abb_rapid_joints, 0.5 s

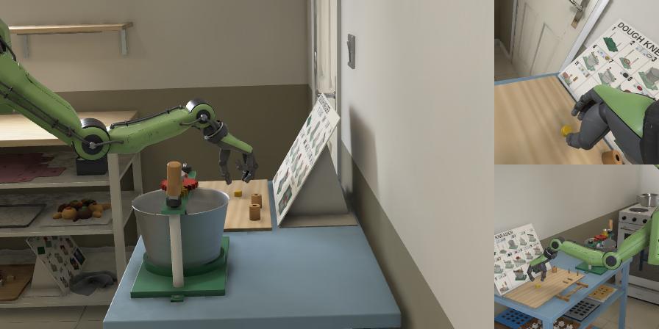R joints 42 -9 63 -68 -11, 695 -56 60, 0 0 -100, 97 25 0, 34, tips 15 22 124, 24 71 126, 6 72 126, -10 40 66. Torso joints 698. Base. Camera 375 -1943 571, 18 95 -24, 98 -19 -3
MoveAbsJ [41.7,-8.5,63.1,-68.4,-10.9], vmax, fine, tool0;
g_MoveTo 34.2;
Set_thumb [15.1,22.3,124.1];
Set_index [24.1,71.4,125.8];
Set_middle [6.0,71.6,125.5];
Set_ring [-9.8,39.9,66.1];
Set_torso [697.5];
Set_base [0.0,0.0,0.0];

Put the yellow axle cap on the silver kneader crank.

MoveAbsJ [41.7,-8.3,60.6,-65.8,-10.7], vmax, fine, tool0;
g_MoveTo 34.6;
Set_thumb [15.1,22.1,125.0];
Set_middle [5.9,71.9,125.4];
Set_ring [-9.9,39.9,66.2];
